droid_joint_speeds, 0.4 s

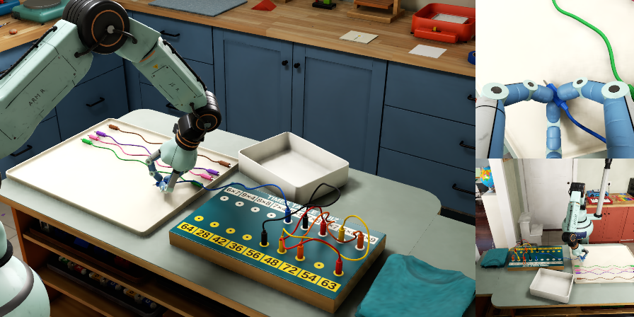R joints 16 41 93 33 58 34, 459 -32 828, -14 48 -87, 24 -83 -50, 9, tips 0 -11 129, 12 5 131, -13 5 131. Torso joints 248. Base. Camera -552 -984 1669, 71 50 -49, 57 -82 -2

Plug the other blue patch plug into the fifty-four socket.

[0.00, -0.01, 0.00, 0.00, 0.00, 0.00, 1.00, 0.000, -0.002, 0.002, 0.001, 0.001, 0.000, -0.002, 0.001, 0.000, 0.000, 0.000, 0.000, 0.000]
